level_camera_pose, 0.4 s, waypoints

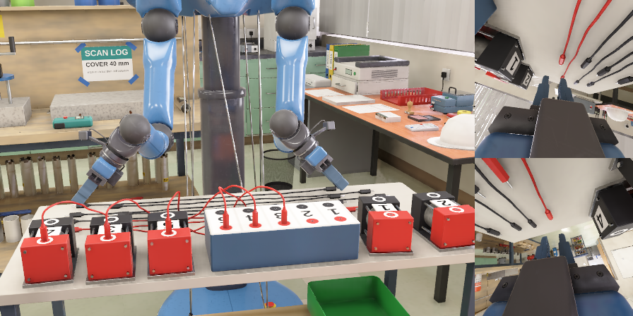R -395 468 1207, -64 76 -10, 6 -8 -99, 22. L 271 475 1314, 69 72 -7, -9 18 98, 22. Base. Camera 1399, 0 29 96, 100 1 0
R401617552436576490506492401022 L568619579569572493491518598022 B500500500

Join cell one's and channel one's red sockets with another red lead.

R400630553424564488515500401022 L570630580576564509488500599022
